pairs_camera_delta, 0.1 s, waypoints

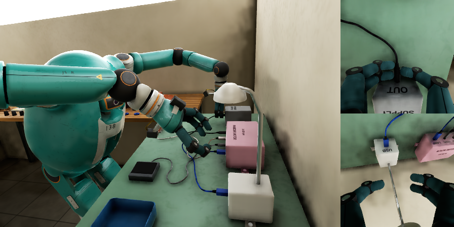R 91 64 532, 81 53 25, 8 -52 85, 50, tips 0 -34 131, 12 33 132, -12 33 132. L 248 16 1110, 5 94 34, 31 -34 89, 11, tips 0 14 129, 12 -13 130, -12 -14 130. Base. Camera 434, -9 -94 -32

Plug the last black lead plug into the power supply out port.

R: position x=+0 y=+0 z=+0 rotation rx=+0.1 ry=+0.1 rz=+0.2 thumb thumb_x=+0 thumb_y=-1 thumb_z=+0 index index_x=+0 index_y=+1 index_z=+0 middle middle_x=+0 middle_y=+0 middle_z=+0 | L: position x=-4 y=-4 z=-2 rotation rx=+0.0 ry=+0.0 rz=-0.1 grip=+33 thumb thumb_x=+0 thumb_y=+20 thumb_z=+3 index index_x=+0 index_y=-17 index_z=+2 middle middle_x=+0 middle_y=-18 middle_z=+2 | base forward=+0 left=+0 turn_left=+0.0
